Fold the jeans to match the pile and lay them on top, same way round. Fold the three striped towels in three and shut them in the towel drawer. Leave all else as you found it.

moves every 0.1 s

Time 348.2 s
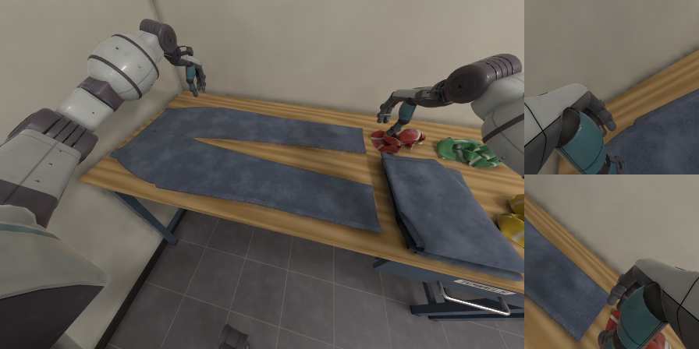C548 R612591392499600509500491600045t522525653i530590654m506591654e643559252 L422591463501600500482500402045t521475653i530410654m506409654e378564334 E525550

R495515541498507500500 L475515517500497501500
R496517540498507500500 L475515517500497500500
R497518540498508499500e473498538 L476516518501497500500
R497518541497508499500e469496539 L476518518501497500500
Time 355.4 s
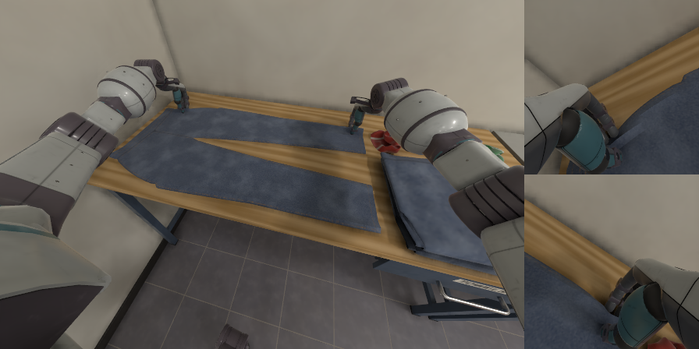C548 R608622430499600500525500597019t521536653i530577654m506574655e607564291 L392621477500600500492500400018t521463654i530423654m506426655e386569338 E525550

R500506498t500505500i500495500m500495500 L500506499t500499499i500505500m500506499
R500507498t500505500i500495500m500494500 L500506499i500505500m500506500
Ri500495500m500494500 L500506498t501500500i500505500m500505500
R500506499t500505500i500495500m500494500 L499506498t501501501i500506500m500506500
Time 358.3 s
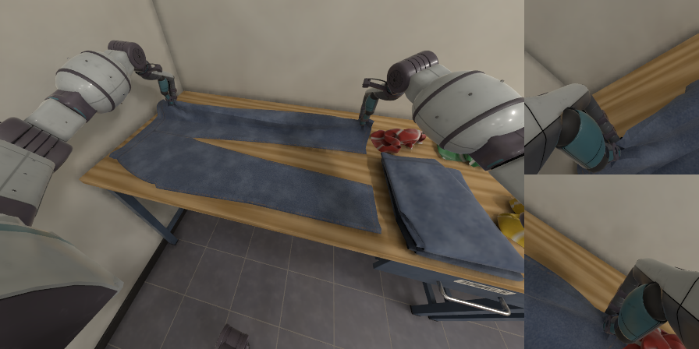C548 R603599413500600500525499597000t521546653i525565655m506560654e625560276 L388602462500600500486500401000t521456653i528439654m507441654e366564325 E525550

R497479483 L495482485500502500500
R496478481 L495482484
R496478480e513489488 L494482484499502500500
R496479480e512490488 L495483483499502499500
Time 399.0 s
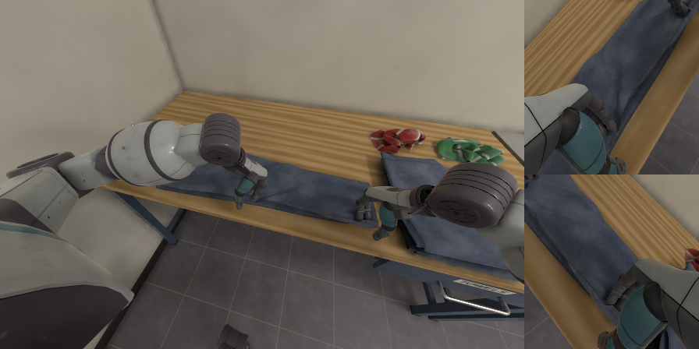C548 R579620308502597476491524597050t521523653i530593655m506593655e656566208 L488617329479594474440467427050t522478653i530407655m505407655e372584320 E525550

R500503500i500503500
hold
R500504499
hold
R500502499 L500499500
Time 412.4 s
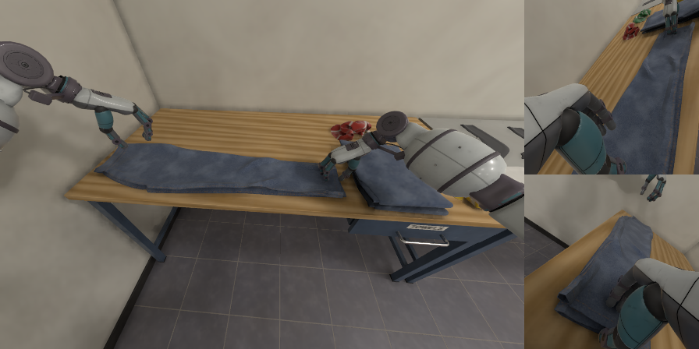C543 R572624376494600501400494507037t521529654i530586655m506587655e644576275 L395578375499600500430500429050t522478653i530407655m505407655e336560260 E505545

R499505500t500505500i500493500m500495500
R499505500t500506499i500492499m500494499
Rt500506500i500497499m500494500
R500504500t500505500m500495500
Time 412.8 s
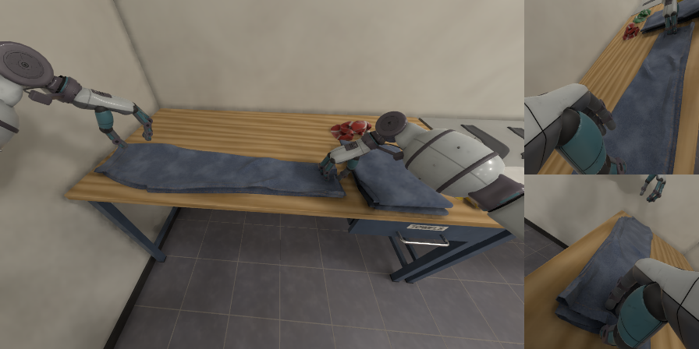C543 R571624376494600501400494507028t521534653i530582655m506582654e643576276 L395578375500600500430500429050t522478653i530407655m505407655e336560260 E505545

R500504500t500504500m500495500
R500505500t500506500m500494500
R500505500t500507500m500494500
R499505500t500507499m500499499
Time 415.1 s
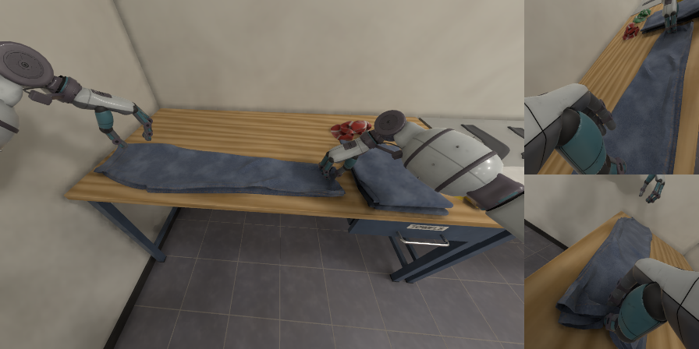C543 R570623376494600500400494507000t522553651i530574653m506571653e643576276 L395578375499600500430499429050t522478653i530407655m505407655e336560260 E505545

R502479500500500505500
R502474499500500505500
R502473500500500505500
R502475500500500506500
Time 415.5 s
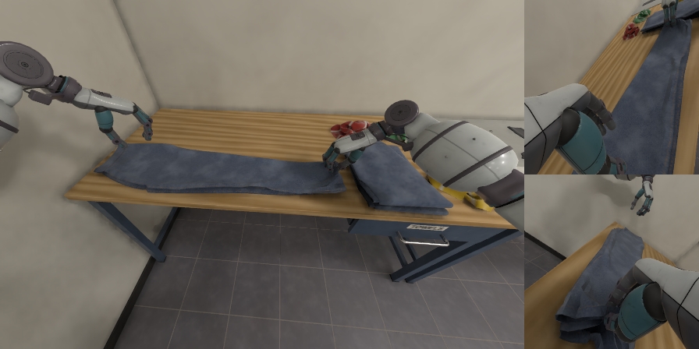C543 R570611376485599501401485507000t522553651i530574653m506571653e644575275 L395578375500600500430500429050t522478653i530407655m505407655e336560260 E505545

R503475500500500507500e504494498
R506475500500500506500
R509474499500500506500m500492497
R513474499500500507500
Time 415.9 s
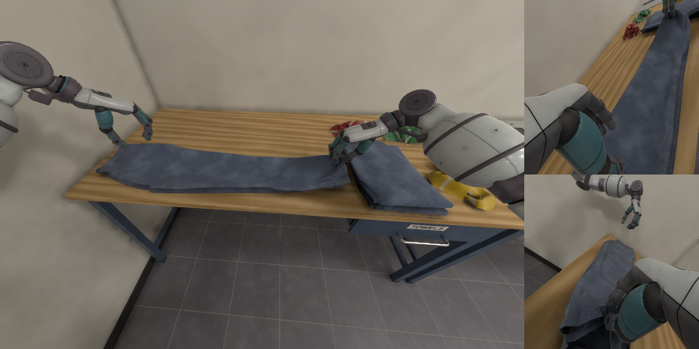C543 R572601376476597501403476507000t522553651i530574653m506571653e646573274 L395578375500600500430500429050t522478653i530407655m505407655e336560260 E505545

R516474499501500507500
R518475499501500507500
R519477499500500507500
R520478499500500507500e506493495
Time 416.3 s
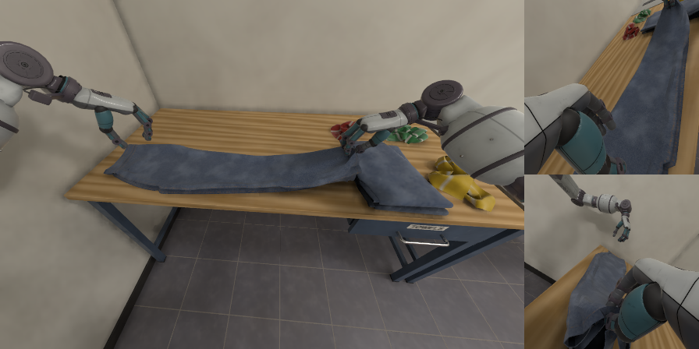C543 R579590375466594502406466507000t522553651i530574653m505571653e648571272 L395578375500600500430500429050t522478653i530407655m505407655e336560260 E505545

R521480499500500506500
R522482499500500506500
R521486499500500505500
R521488499500500504500
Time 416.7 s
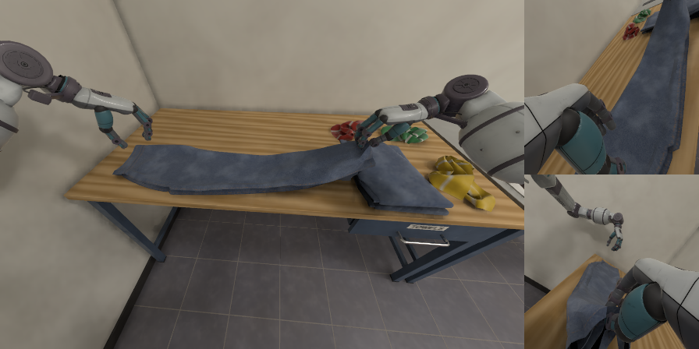C543 R587583375458591502409458507000t522553651i530574653m505571653e650569270 L395578375500600500430500429050t522478653i530407655m505407655e336560260 E505545

R521488499500500503500
R522488499500500502500
R523489499500500502500
R525489498500500502500e504492498
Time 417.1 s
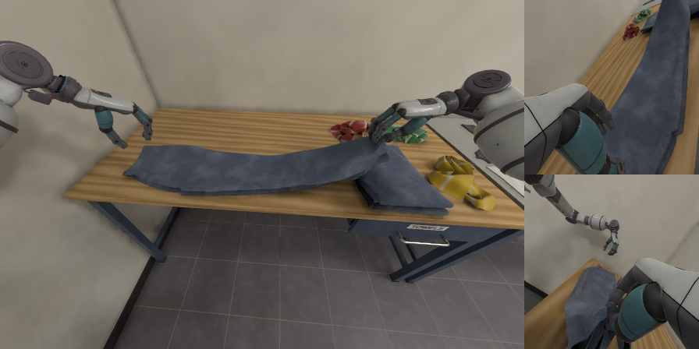C543 R597578375455589503411455507000t522553651i530574653m505571653e651568269 L395578375500600500430500429050t522478653i530407655m505407655e336560260 E505545

R526491498e504491498
R527491499500500501500e503491499
R528492499500500502500
R529493499500500502500
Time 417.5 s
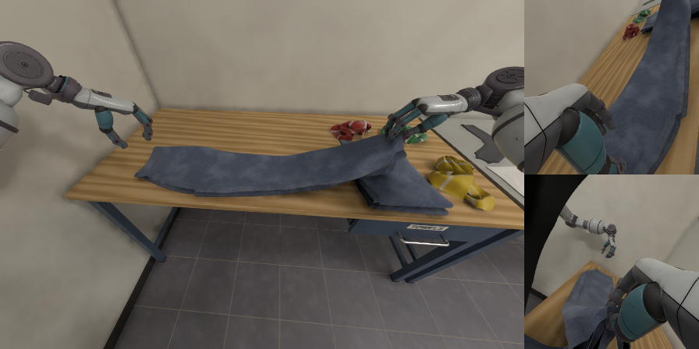C543 R607575374453588503412453507000t522553651i530574653m505571653e652565268 L395578375500600500430500429050t522478653i530407655m505407655e336560260 E505545

R529495498500500502500i500485495
R527497499
R522498499500500501500
R513498499t502521491m501492497
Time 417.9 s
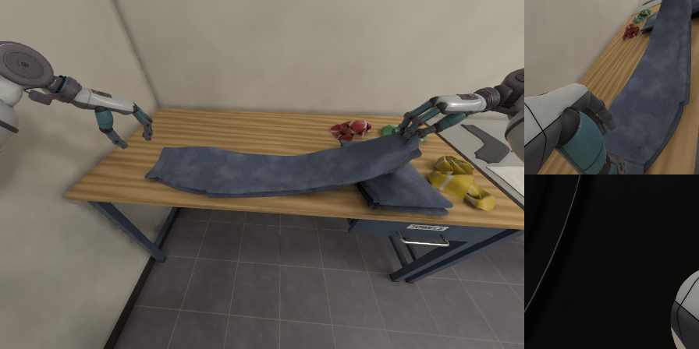C543 R618574374450587503414450507000t523553651i531574653m505571653e652564269 L395578375499600500430499429050t522478653i530407655m505407655e336560260 E505545

R506499499
hold
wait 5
Ri499485494
R499499500
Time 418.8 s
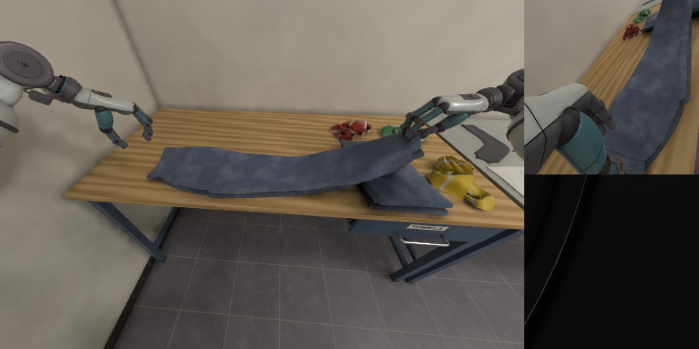C543 R619574374450587503413450507000t523554651i531574653m506571654e652564269 L395578375499600500430499429050t522478653i530407655m505407655e336560260 E505545

R494497501500500498500
R488494501500500496500
R479491502500500495500e501494501
R473489502500500493500e501492502
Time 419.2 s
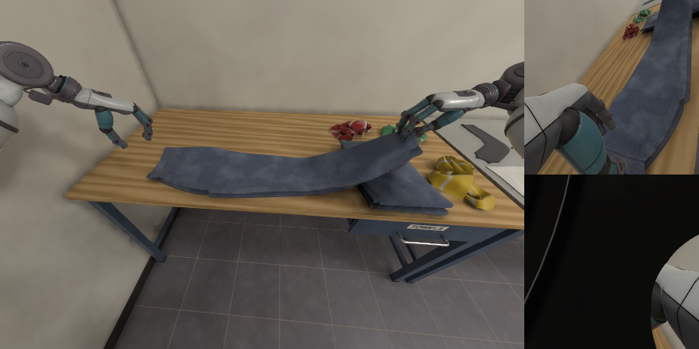C543 R615573374454589503412454507000t523553651i531574653m506570654e652563269 L395578375499600500430499429050t522478653i530407655m505407655e336560260 E505545

R470489502500500492500e500492504
R470489502500500493500
R470490503499500493500
R470492503499500492500
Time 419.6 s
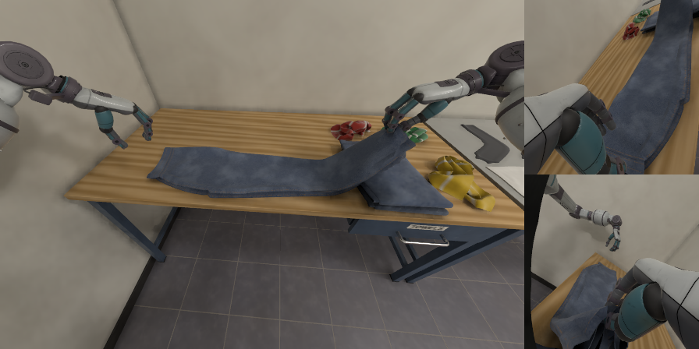C543 R602568375465594502407465507000t523553651i531574653m506570654e651560272 L395578375499600500430499429050t522478653i530407655m505407655e336560260 E505545

R469492502500500492500
R469493502500500493500
R469494502500500493500e495493510
R469496502500500493500e494492512
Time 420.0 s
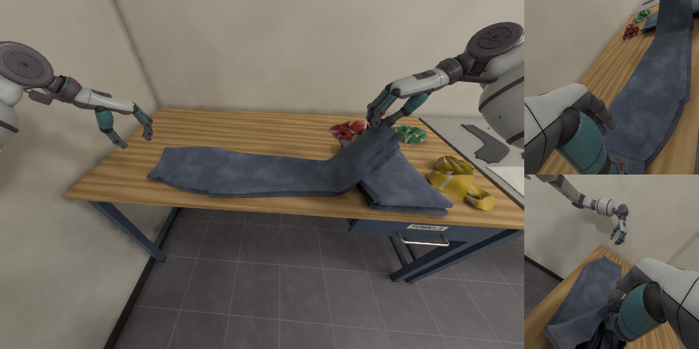C543 R589566376476597501403476507000t523553651i531573653m506570654e649558277 L394578375499600500430499429050t522478653i530407655m505407655e336560260 E505545

R469496502500500493500e493493512
R468496502500500493500
R468496502499500493500
R468496502499500493500
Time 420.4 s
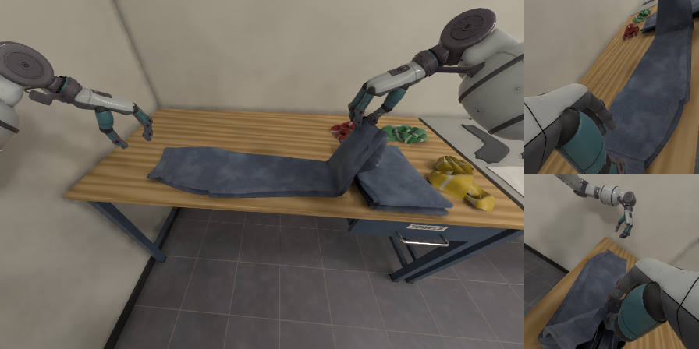C543 R578565377486599501401486507000t523553651i531573653m506570654e645555283 L395578375499600500430499429050t522478653i530407655m505407655e336560260 E505545

R468497502500500493500
R469497502500501493500
R469498502500500493500e487491517
R470499502500500493500
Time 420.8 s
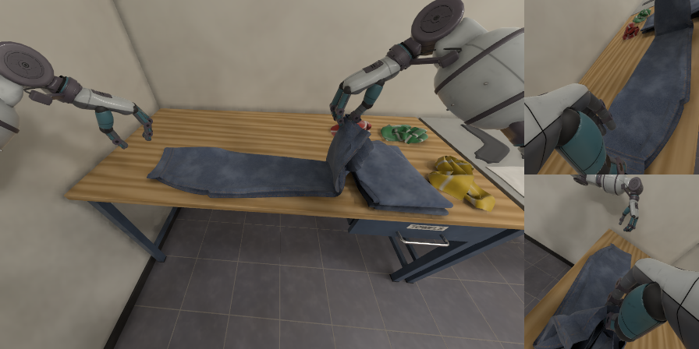C543 R563564378498600500400498508000t523553651i531573653m506570654e639552290 L395578375499600500430499429050t522478653i530407655m505407655e336560260 E505545

R471502502499500493500
R471506502499500494500
R471510503500500494500
R471513502500500494500
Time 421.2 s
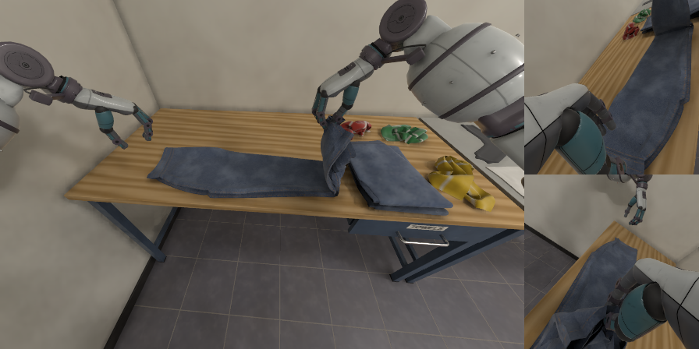C543 R551566379508600499401508508000t523553651i531573653m506570654e633551297 L395578375499600500430499429050t522478653i530407655m505407655e336560260 E505545

R472515502500500494500e485498514
R473517502500500493500
R473518502500500493500
R473519501500500494500
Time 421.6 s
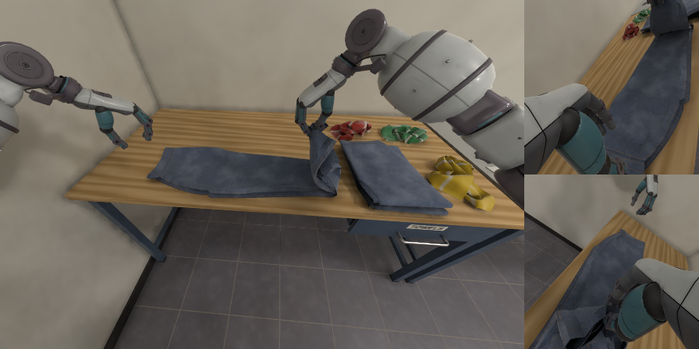C543 R540574380518598499402518508000t523553651i531573653m506570653e626551303 L395578375499600500430499429050t522478653i530407655m505407655e336560260 E505545

R474520502500500494500
R475520502500500494500
R476519501499500494500
R476519501499500494500
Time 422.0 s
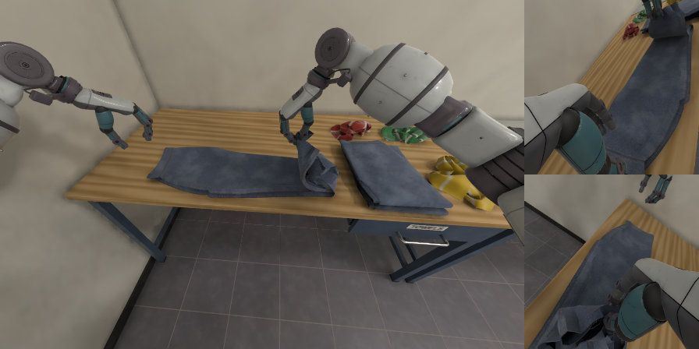C543 R530582380527596498404527507000t523553651i531573653m506570653e617553309 L395578375499600500430499429050t522478653i530407655m505407655e336560260 E505545

R477520502500500494500e482500512
R477521502500500494500
R478521501500500494500
R479522501500500494500
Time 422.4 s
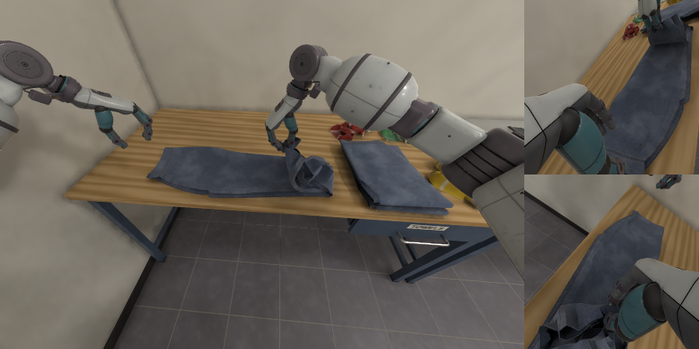C543 R521591381536593497407536507000t523553651i531573653m506570653e609553314 L395578375499600500430499429050t522478653i530407655m505407655e336560260 E505545

R479523501500500494500
R479524502500500494500
R480524502500499494500
R481525501500499494500
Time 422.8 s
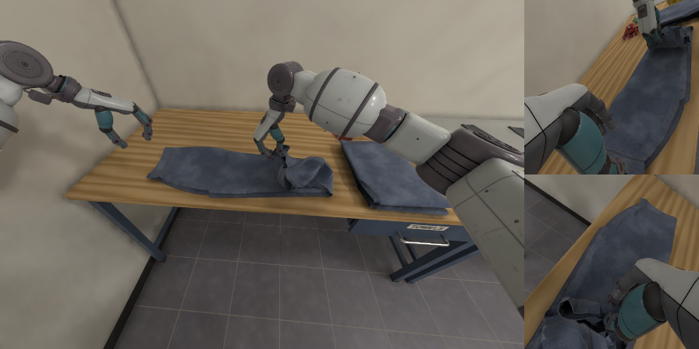C543 R512601381544590496411544507000t523553651i531573653m506570653e599556318 L395578375499600500430499429050t522478653i530407655m505407655e336560260 E505545

R481524501500500496500e481504507
R482524501500500497500
R483524501
R484525501500500498500
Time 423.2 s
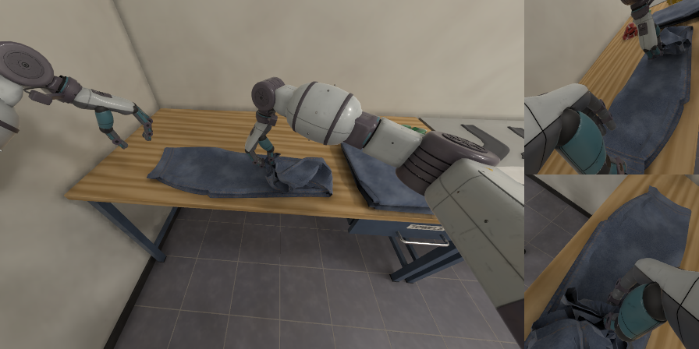C543 R505611382549587496413549506000t523553651i531573653m506570653e591559321 L395578375499600500430499429050t522478653i530407655m505407655e336560260 E505545

R487520501
R491515501
R495508500
hold
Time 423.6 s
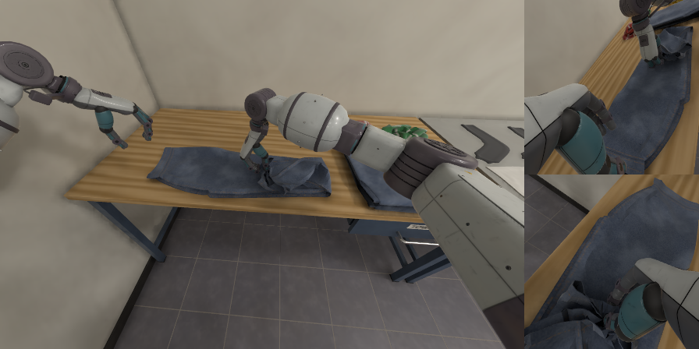C543 R501618382550586496414550506000t523553651i531573653m506570653e587562321 L395578375499600500430499429050t522478653i530407655m505407655e336560260 E505545

hold
hold
hold
R497500500501500501500
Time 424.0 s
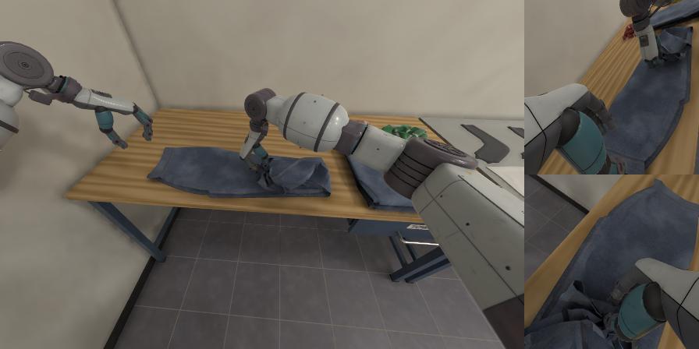C543 R501618382550587496414550506000t523553651i531573653m506570653e587562321 L395578375499600500430499429050t522478653i530407655m505407655e336560260 E505545

R495501500501500503500
R494502501500500504500
R494502501500500504500
R494503500500500504500
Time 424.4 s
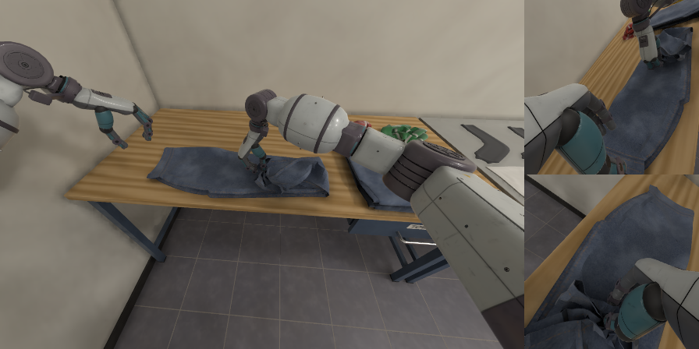C543 R498619383545589497411545507000t523553651i531573653m506570653e587564321 L395578375499600500430499429050t522478653i530407655m505407655e336560260 E505545

R494503500501500504500
hold
hold
R499499500500500501500
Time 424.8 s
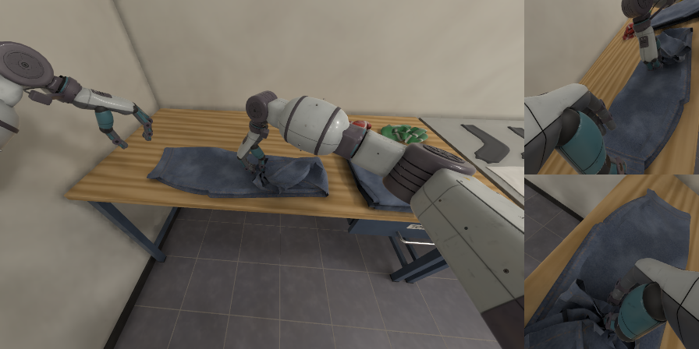C543 R497619383543590497410543507000t523553651i531573653m506570653e588565320 L394578375499600500430499429050t522478653i530407655m505407655e336560260 E505545

hold
R500500500
Rt502519492i499487495m500494497
R499500500500500501500t500503498i499497499m500503500
R498500500500500502500t499483502i499510501m500514501
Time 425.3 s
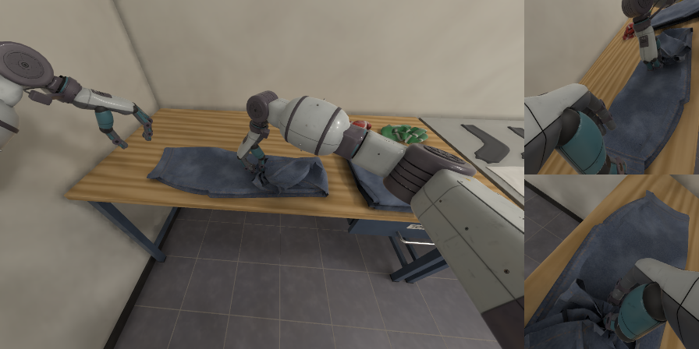C543 R497619383541591497409541507000t522552651i530574653m506572653e588565320 L395578375499600500430499429050t522478653i530407655m505407655e336560260 E505545

R498500501500500503500t499475502i499515501m500515501
R498499501500500504500t499473502i500516501m500516501
R498499500500500504500t500486501i500508501m500508501
R497499500500500504500t500496500i500502500m500503500
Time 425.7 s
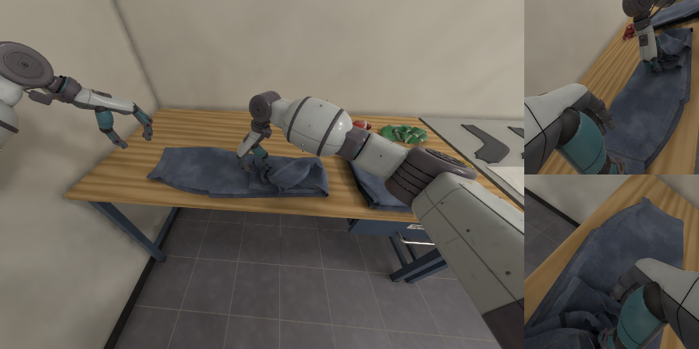C543 R495619383536593497407536507042t521526653i530590655m506589655e589567319 L395578375499600500430500429050t522478653i530407655m505407655e336560260 E505545

R497499500500500504500i500499500
R497499500500500504500
R498500500500500504500e505501498
R498500500500500504500
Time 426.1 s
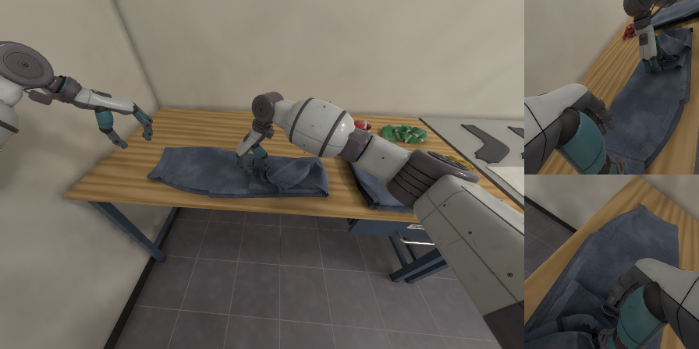C543 R494619383531595497405531507041t522527653i530589654m506588654e591568319 L395578375500600500430500429050t522478653i530407655m505407655e336560260 E505545

R498499501501500504500
R498499500500500504500
R498499500500500503500
R498500500500500502500
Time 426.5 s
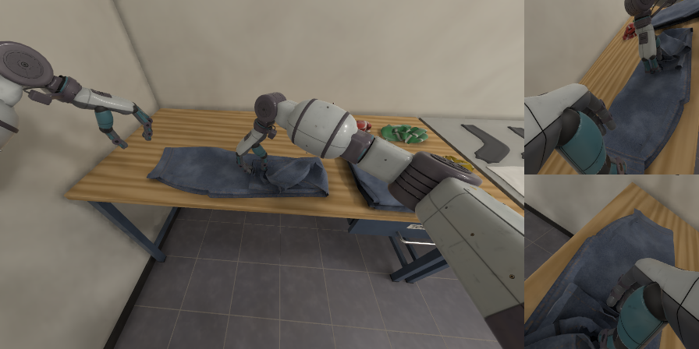C543 R493618383526596498404526507041t522527653i530588654m506588654e592569318 L395578375499600500430500429050t522478653i530407655m505407655e336560260 E505545

R499500500
hold
hold
R500494500500501502500
R500486500501503504500
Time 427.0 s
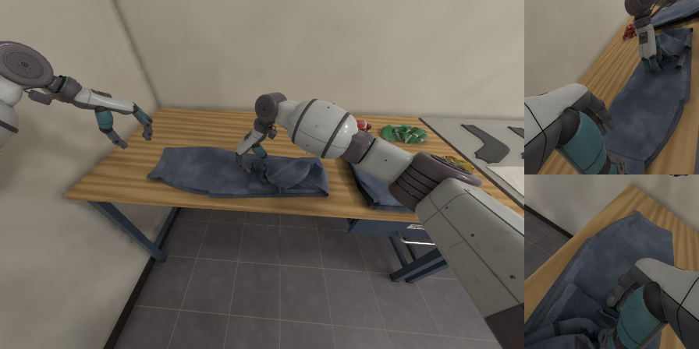C543 R493618383525597497403525508041t522527653i530588654m506588654e592569317 L395578375499600500430499429050t522478653i530407655m505407655e336560260 E505545

R500479500501504506500
R500476499501506507500
R501477500501508507500
R502482500502509506500
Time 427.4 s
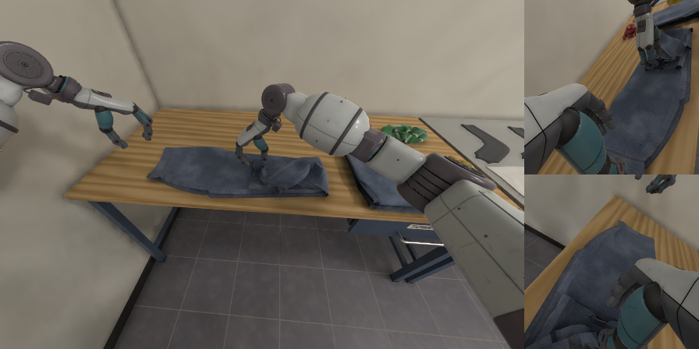C543 R492608383515599498403516517041t522527653i530588654m506588654e597569316 L395578375500600500430500429050t522478653i530407655m505407655e336560260 E505545

R503486499502511505500
R505488499501513504500e515497494
R506489499501514503500
R507489498502514503500
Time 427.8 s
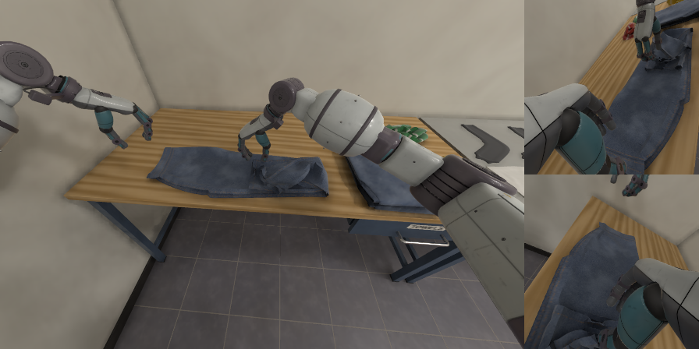C543 R494603383509600498407509534041t522527653i530588654m506588654e603568313 L395578375500600500430500429050t522478653i530407655m505407655e336560260 E505545

R509491496502513503500
R512491496501513503500
R513493496501513503500
R514494496501514503500
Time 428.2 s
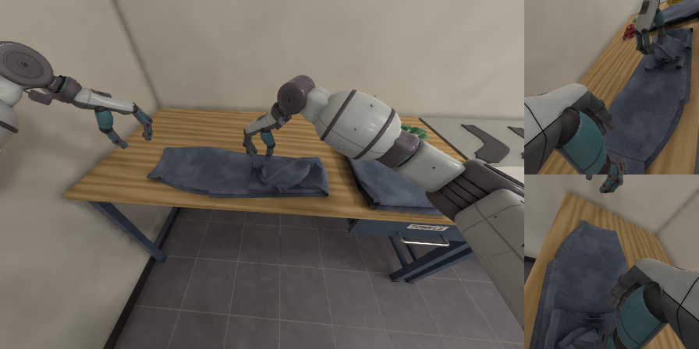C543 R498599381504600498415505552041t521527653i530588654m506588654e611569309 L395578375500600500430500429050t522478653i530407655m505407655e336560260 E505545

R516496495501514503500
R517497495502513502500
R514498495501510502500
R510499497501507501500e512498492
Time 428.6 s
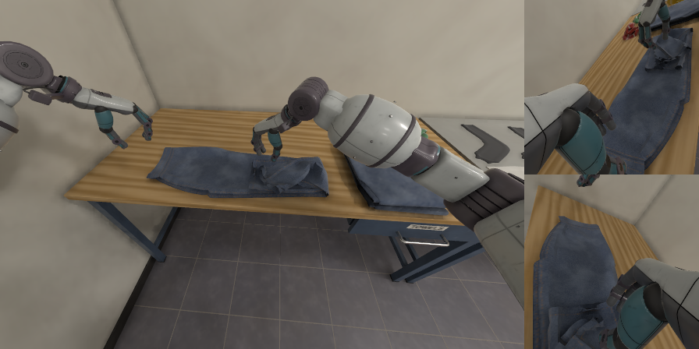C543 R504597379500600500426500567041t522527653i530588654m506588654e618570304 L394578375500600500430500429050t522478653i530407655m505407655e336560260 E505545

R505500499500504501500
R502500500500502500500
hold
R500500500
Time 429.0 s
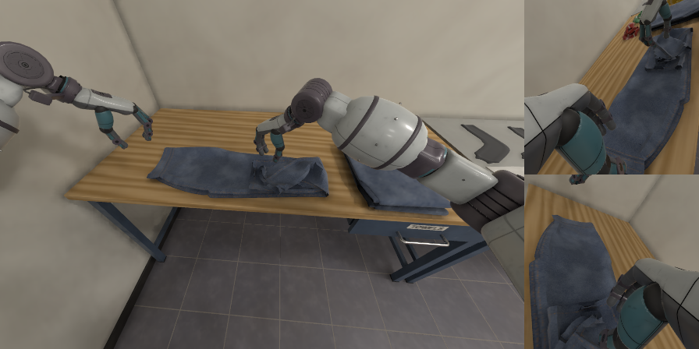C543 R506598379500600500429500570041t522527653i530588654m506588654e620570303 L395578375499600500430499429050t522478653i530407655m505407655e336560260 E505545

hold
R501503498
R502507496500501500500
R503513494500502500500
R504516492500502500500
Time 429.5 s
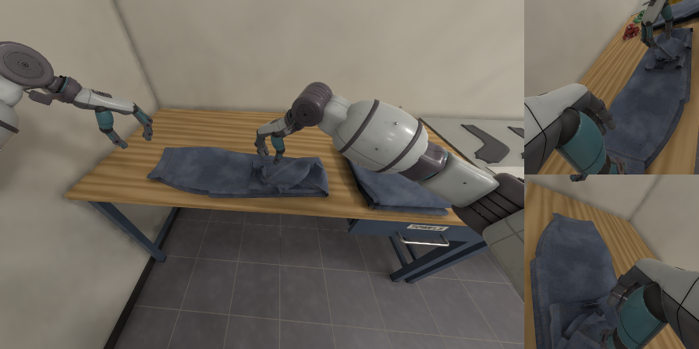C543 R506599378500600500430500571041t522527653i530588654m506588654e621571301 L395578375500600500430500429050t522478653i530407655m505407655e336560260 E505545

R504517492500502500500
R504517494500503500500
R503518496
R501518497500502500500
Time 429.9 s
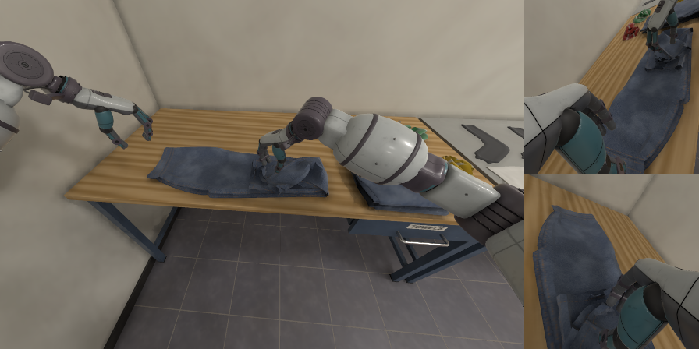C543 R508608375500600500432500574041t522527653i530588654m506588654e623575298 L395578375500600500430500429050t522478653i530407655m505407655e336560260 E505545

R501518498
R501519499
R501519499
R500517500e501504497
